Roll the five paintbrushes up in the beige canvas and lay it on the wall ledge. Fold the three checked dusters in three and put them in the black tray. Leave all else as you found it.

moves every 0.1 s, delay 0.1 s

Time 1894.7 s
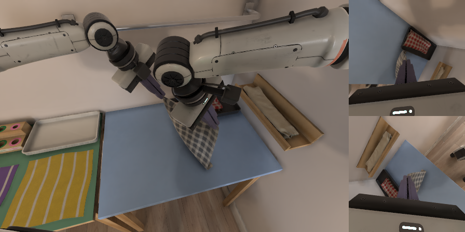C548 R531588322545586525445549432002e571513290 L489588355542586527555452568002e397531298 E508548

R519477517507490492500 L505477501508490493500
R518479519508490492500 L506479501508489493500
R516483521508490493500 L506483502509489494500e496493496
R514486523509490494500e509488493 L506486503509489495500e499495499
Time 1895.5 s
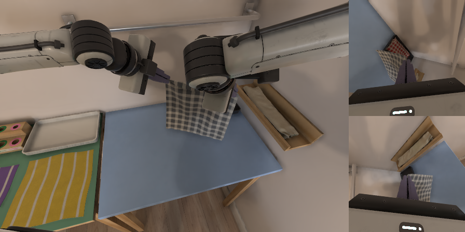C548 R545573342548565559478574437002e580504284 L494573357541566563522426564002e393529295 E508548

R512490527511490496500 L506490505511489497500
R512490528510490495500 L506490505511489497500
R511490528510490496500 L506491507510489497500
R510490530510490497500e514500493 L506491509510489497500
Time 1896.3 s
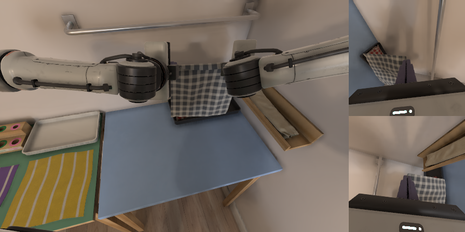C548 R554565369532538587502591460002e591504280 L500565365521539590498409541002e409534305 E508548

R505496535508492500500e508512501 L507495515509491501500
R504496530507493500500e509516502 L506495513507493501500
R503497521506495501500e510517501 L504497509505495500500
R502498512504497501500e508513500 L502498506503497500500
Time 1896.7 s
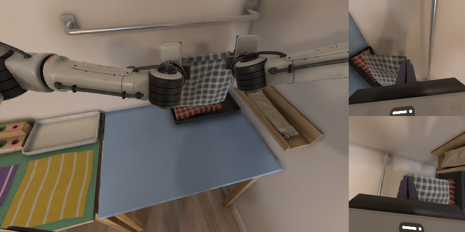C548 R556563383522527594506595471002e595510280 L503563371509528596495404529002e421536309 E508548

R501499506e503508501 L501499503
hold
R500500500
hold
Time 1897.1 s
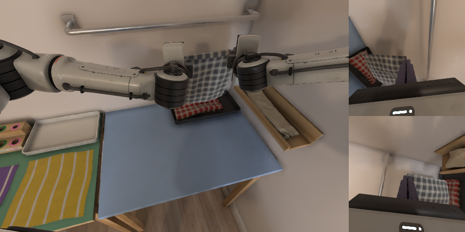C548 R556563385520525595506596473002e597514281 L503563372507527596494404527002e424536309 E508548

hold
hold
hold
hold
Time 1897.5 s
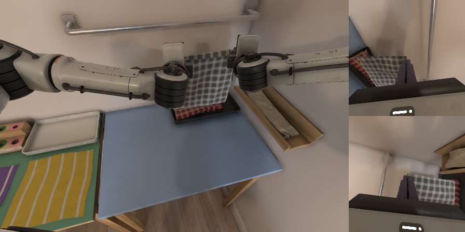C548 R556563385520525595506596473002e597513280 L503563372507527596494404527002e424536309 E508548

hold
hold
hold
hold
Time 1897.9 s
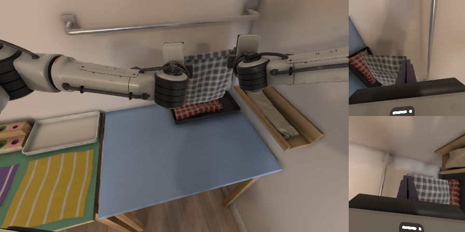C548 R556563385520525595506596473002e597513280 L503563372507527596494404527002e424536309 E508548

hold
hold
hold
hold
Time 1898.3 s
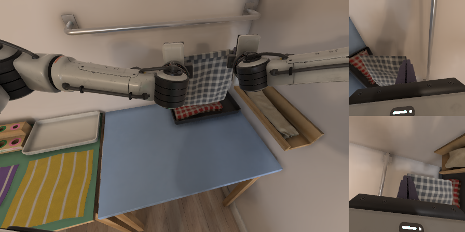C548 R556563385520525595506596473002e597513281 L503563372507527596494404527002e424536309 E508548

hold
hold
L500499500
R500499500e500501499 Le501499500
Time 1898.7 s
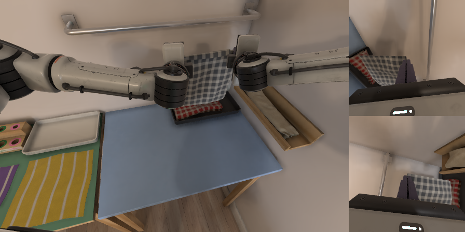C548 R556563385520525595506596473002e597513281 L503563372507527596494404527002e424536309 E508548

Re500503498 Le501501500
hold
Re501504498 Le500505500
Re501506497 Le500507500
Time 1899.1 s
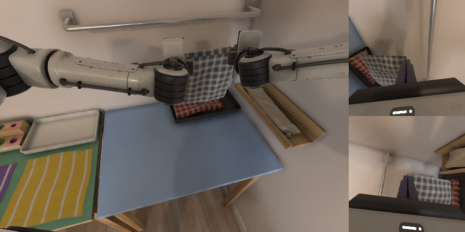C548 R554560385519525595506596473002e596512280 L502560372506527596494404527002e423534308 E508548

R500500500e501508496 Le500508500
Re500507496 Le500507500
Re500508496 L500499500e500508500
Re501509495 Le500509499
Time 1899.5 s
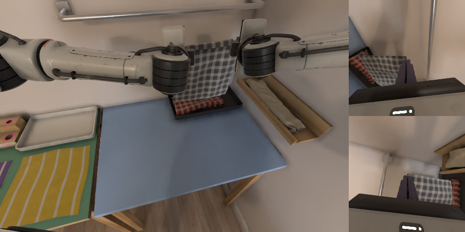C549 R554555381520525595506596473002e595510274 L501556368507527596494404527002e421533305 E508548

Re500510495 Le500510499
Re500510495 Le501510499
Re500510495 Le501510499
Re500511495 Le501510499
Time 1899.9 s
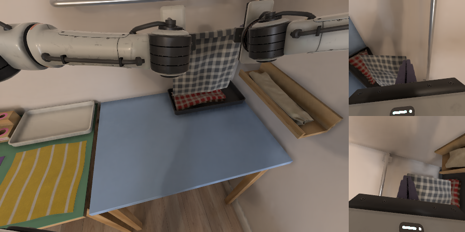C548 R554545386520525595506596473002e596504277 L501545373507527596494404527002e422527309 E508548

Re500511495 Le501510499
Re500511495 Le501510499
Re499511495 Le501510499
Re499512495 Le501510498
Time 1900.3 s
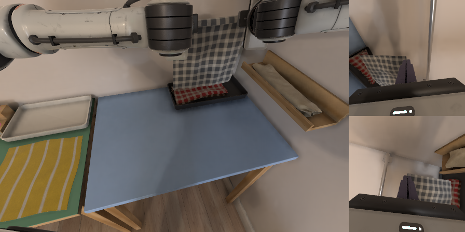C548 R551540385519525595506596473002e593503273 L498540371506527596494404527002e418526306 E508548

Re499512495 Le502510498
Re499512495 Le502511498
Re498512495 Le502511498
Re498513496 Le502511498
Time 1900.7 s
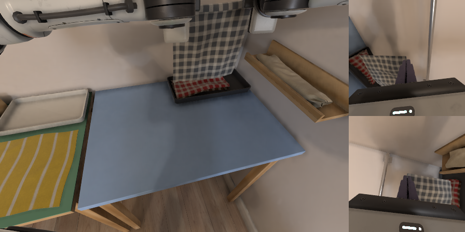C548 R556527385520525595506596473002e597496271 L504527372507527596494404527002e424518307 E508548

R500500500e498512496 Le502510498
Re498510497 L500500500e502508498
Re499508498 Le501506499
Re499506498 Le501505499
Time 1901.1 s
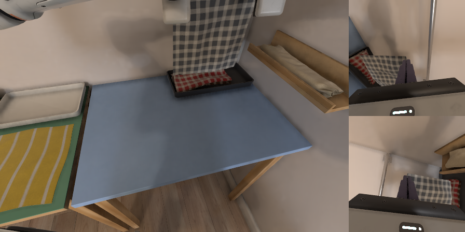C548 R558521384521525594506596473002e597495268 L505521372508527596494404527002e425516307 E508548

R500501500
Re499504499 Le501504499
L499501500
hold
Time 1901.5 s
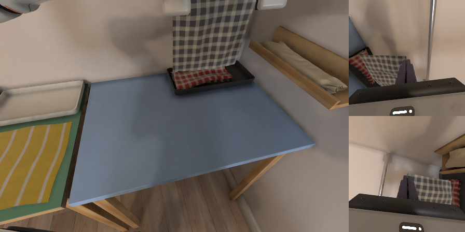C548 R556516386520525595506596473002e595492270 L503516373507527596494404527002e424513307 E508548

hold
L500500500
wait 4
E498497
E490480
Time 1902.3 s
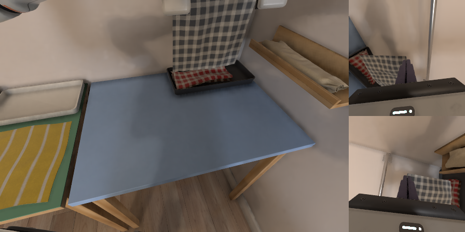C548 R555514386520525595506596473002e595491270 L503514373507527596494404527002e424511307 E508548

E478457
E470439
E471441
hold
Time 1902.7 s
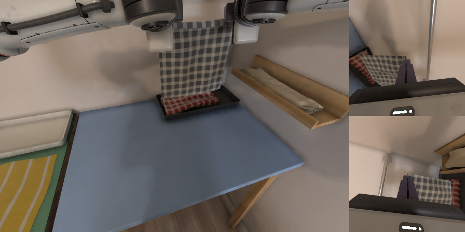C540 R546520387514525596508596473002e593497273 L494520370501527596492404527002e420517299 E503538

hold
hold
hold
hold
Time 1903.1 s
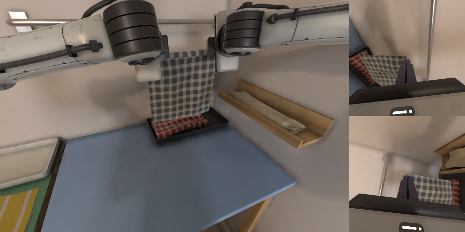C532 R536521390506525597510596474002e592497281 L485521370493527596490404526002e417518293 E500532

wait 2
R500500502 L500500502
R500500504 L500501504
R499502508 L499502507
R498502511501500500500 L499502510501499500500
R498502514 L498502514
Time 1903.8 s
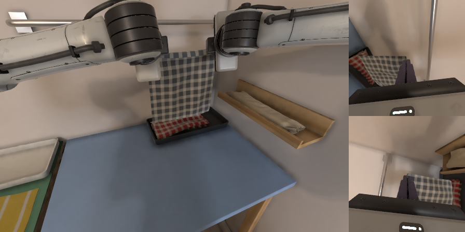C532 R535521392506525597510596474002e591498282 L485521372493527596490404526002e417519293 E500532

R499502516501500500500 L499502515501500500500
R498503517501500500500 L498502516
R499503517 L498502516501500500500
R498503517501500500500 L498502516
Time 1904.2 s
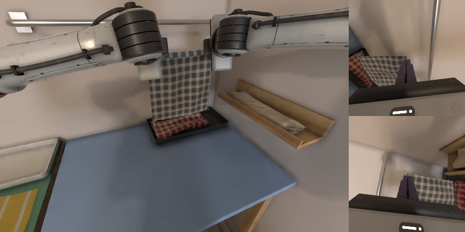C532 R535522399506524597510596475002e587501285 L484522378492526596490404525002e418520294 E500532

R497504516 L497503515501500500500
R496505516502500500500 L496505515
R495507516 L495507515501500500500
R495508516 L494507515
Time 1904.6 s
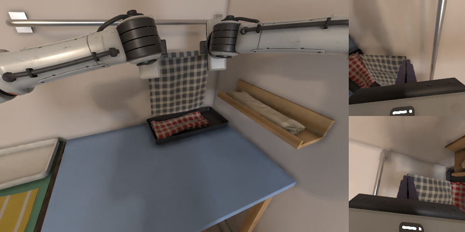C532 R533524407507523597510597476002e583504289 L483524385492525597490403524002e419522295 E500532

R494508516501500501500 L494507515501500501500
R494508514 L494507513
R495507512e487505505 L495507511501500500500
R496504509 L496504508
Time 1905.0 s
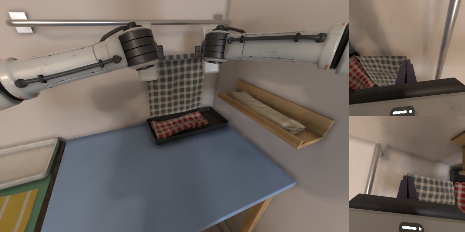C532 R531528414506522597509597477002e577508293 L480527392492524597491403523002e419525295 E500532

R498501505 L498502505501500500500e498500499
R500501502 L500501502e499497499
hold
L500500500
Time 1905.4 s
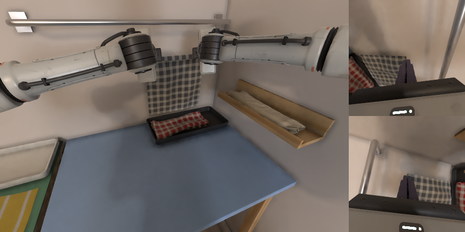C532 R530529416506522597509597477002e574509294 L479528394492523597491403522002e418525295 E500532

hold
R500500500
hold
hold
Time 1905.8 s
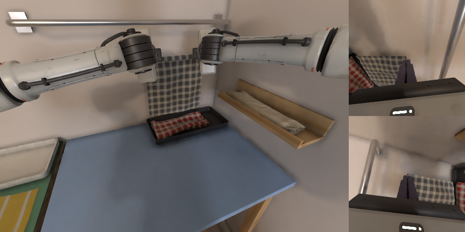C532 R530529416506522597509597477002e574509294 L479528394492523597491403522002e418525295 E500532

hold
hold
hold
hold
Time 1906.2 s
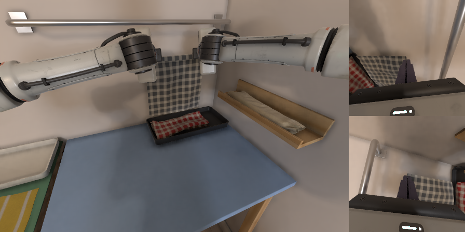C532 R530529416506522597509597477002e574509294 L479528394492523597491403522002e418525295 E500532

hold
hold
hold
hold
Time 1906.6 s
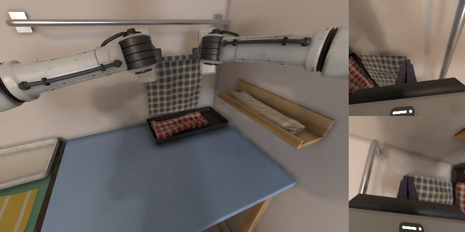C532 R530529416506522597509597477002e574509294 L479528394492523597491403522002e419525295 E500532

hold
hold
R500501500
R500502500 L500501500
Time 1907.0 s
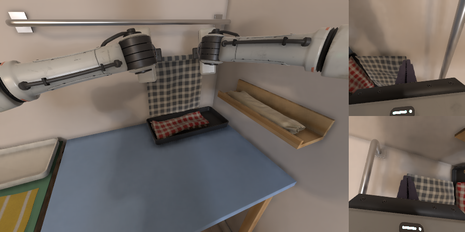C532 R530529416506522597509597477002e574509294 L479528394492523597491403522002e419525295 E500532

R500504500 L500504499
R501506500 L500506499499500500500
R501507499 L500506499
R501507499499500499500 L500506499499500500500
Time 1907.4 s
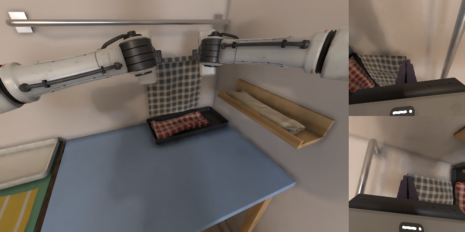C532 R530531416506522597509597478002e574510294 L480530394492523597491403523002e418526295 E500532

R500507499 L500507499
R500506498 L500507498499500499500
R502505497 L501505497
R502504495499500500500 L502503495
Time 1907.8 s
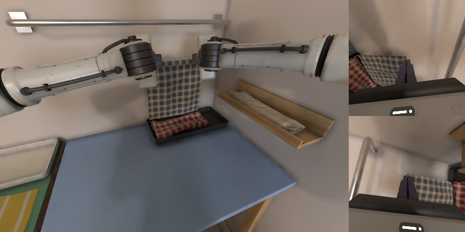C532 R530534416506523597510597477002e575511294 L480533394492525597490403524002e418527296 E500532

R503503494 L502502494
R503502494 L502502495
R503502494 L503502495499500500500
R502502494 L503502494
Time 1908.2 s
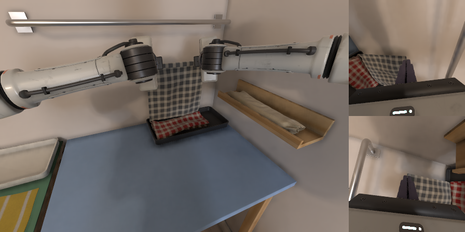C532 R531535413506524597510597476002e578510293 L480534391493525597490403524002e418527296 E500532

R503501494 L502501493
R503502494499500500500 L502502494
R502503493 L503502494
R502502493499500499500 L503502494499500500500
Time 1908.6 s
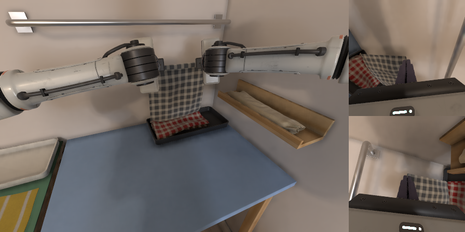C532 R532536410506524597510596475002e581510292 L482535389493526596490404525002e417527296 E500532

R503502493 L503503494
R503503493 L503503493499500499500
R503504493499500500500 L502504493
R503504493 L502505493499500500500
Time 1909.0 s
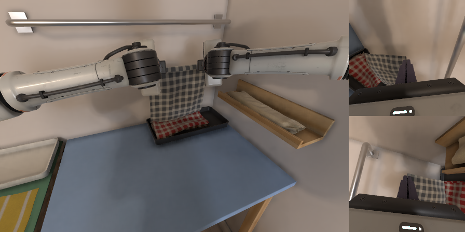C532 R533537407506525597511596474002e583509291 L483536386493527596490404526002e418528296 E500532

R503504493499500499500 L503505493499500500500
R503505493499500499500 L503504494
R503504494e502496497 L502504494499500499500
R502503495499500500500 L502503495
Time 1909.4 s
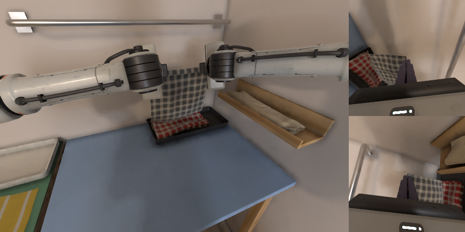C532 R534539404506527596512596473002e586508290 L484538383493528596489404527002e418528296 E500532

R501501496 L501502497499500500500
R502501498 L501501498
hold
hold
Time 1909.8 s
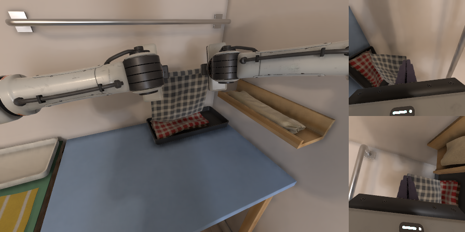C532 R535540402506527596511595472002e587507289 L485539381493530595489405529002e418528296 E500532

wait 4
R500501499 L500501499
R500502498499500500500 L500502498499499499500
R501503498 L501504498
R502504497499500499500 L502505497499500500500
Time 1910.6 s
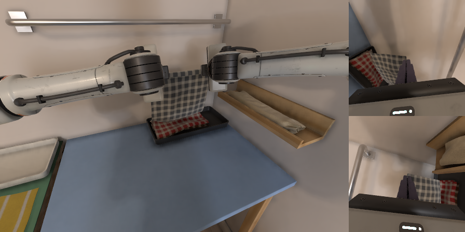C532 R535540402506528596511595471002e587507289 L485539381493530595488405529002e418528296 E500532

R502507495498501498500 L502506495498500500500
R502507494498501499500 L502506494498500499500
R502506495498500499500 L503507494498500499500
R503507495497500499500 L502508495498500499500e501498500
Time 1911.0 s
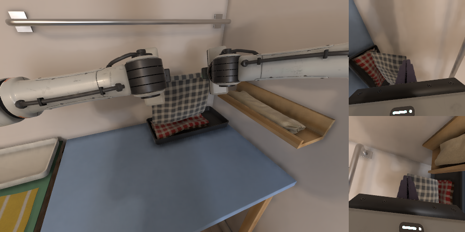C532 R536543400508530595513594469002e588507289 L486542378493533594487406532002e418529296 E500532

R502507494497500499500 L502507495498500499500
R502507494498500499500 L502506495498500499500
R502507495498500499500 L502507495497500499500
R502508495497500499500 L502508495497500499500
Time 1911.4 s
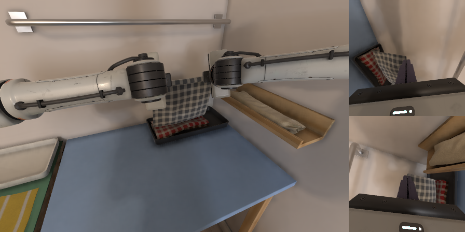C532 R537546397508534594514593465002e589507288 L487545376494536593486407535002e418529296 E500532

R502508496 L502508495498500499500
R502508496498500499500 L502509496498500499500
R501510496497500499500 L502510496498499499500
R501510497497500499500 L501510496497499499500
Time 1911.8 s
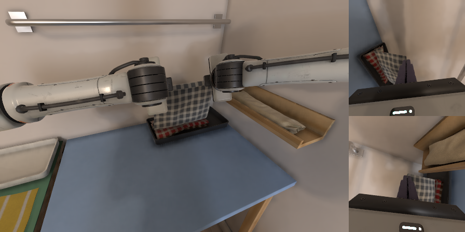C532 R538550395508537592516591462002e590507288 L488549374494539592484409538002e418530296 E500532

R501510497497500499500 L501510497497500499500
R501510497 L501510497498500499500
R501510497498500499500 L501510497498500499500
R502510497497500499500 L502510496497500499500
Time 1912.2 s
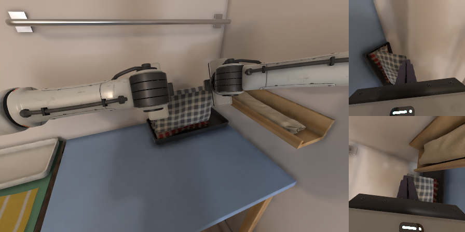C532 R538554394509540591517590459002e590508288 L488553373494542590483410541002e419532297 E500532

R502510496497500499500 L502510496497500499500
R502510496498500499500 L502510496497500499500
R501509497498501499500e498498500 L501509497498500499500
R501507498498501499500 L501507498498500499500
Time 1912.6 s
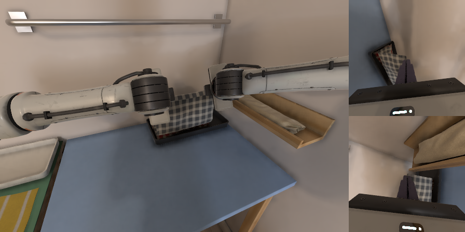C532 R539559392509544589518588455002e591509288 L489558371495546588482413545002e419534297 E500532

R500505499498500499500 L500505499
R500504499 L500503499
L500502499
hold
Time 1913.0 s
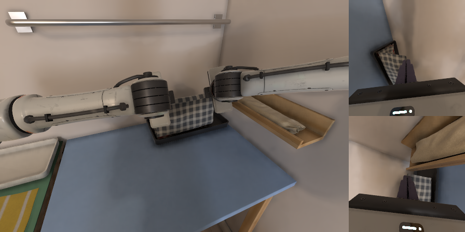C532 R539561392510546588519586453002e590509289 L489560370496548588481413546002e419535297 E500532

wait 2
R500500501 L500500501
R500500502 L499500502
R499500503 L498500504499500499500
R498500505 L498500505
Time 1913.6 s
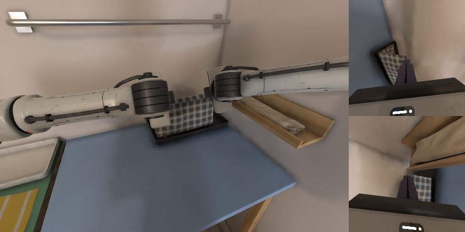C532 R539561392510546588519586453002e590509289 L489560371495548588481413546002e419535297 E500532

R497500507 L498501506
R497500507 L497501508
R497499507499500500500 L496500508499501500500
R497500507 L497500508
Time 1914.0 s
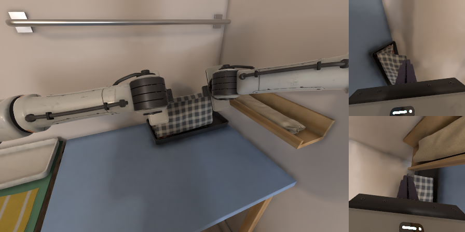C532 R538561395510546588519586453002e588510290 L488560374496548587480414547002e418536297 E500532

R497500508 L497500508
R497501508 L497501508
R497501508 L497502507499500499500
R497502508499500499500 L496503508
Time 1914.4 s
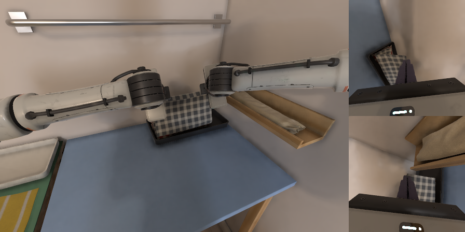C532 R537561398510547588519586452002e585511291 L487560377497549587481414548002e417536297 E500532

R497504507 L497503508499500500500
R497504507499500500500 L497503508499500500500
R497503508499500500500 L497503507499500499500
R497503508 L497504507499500499500
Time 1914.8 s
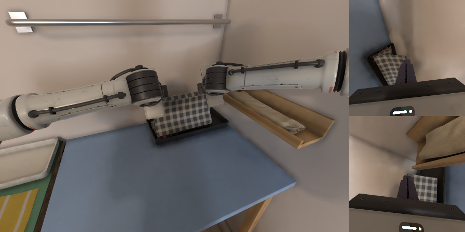C532 R536563401511548587519585451002e582512293 L485562381497551586480415549002e417537297 E500532

R497504507499500499500 L496505508
R497505507 L497505507499500500500
R497505507499500499500 L497505507498500500500
R498506507 L498506506
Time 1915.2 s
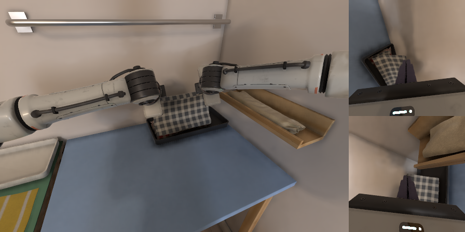C532 R534564405511549587520584450002e579514295 L484564384497552585479416550002e417538297 E500532

R498507506499499500500 L498507506499500499500e500500500
R497507506498499500500 L498507506499500499500
R498507506 L497506506499500499500
R498508505499500499500e490502503 L497508505
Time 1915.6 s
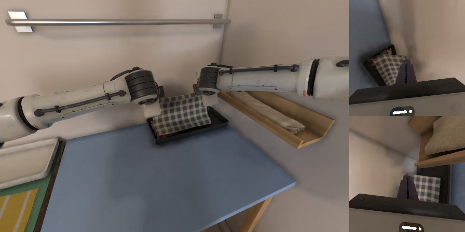C532 R533567408511551586521583448002e576517296 L483566387498554584479417552002e417538297 E500532

R498507505499500499500e490503503 L498508505499500500500
R498506506 L498508506498500500500
R498508506499500499500 L498508506498500499500
R497508506499500499500 L498508505
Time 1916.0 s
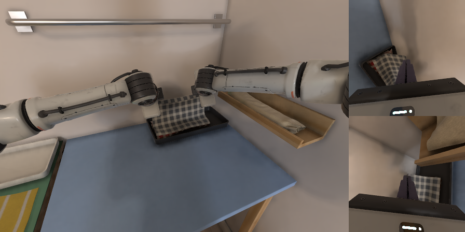C532 R532570410511552585521582447002e572519297 L482570390498556583478419554002e418539297 E500532

R497508505498500500500 L497508505499500499500
R498508505 L498509506
R498509506499500499500 L498509506499500500500
R498510506 L498509505499500500500
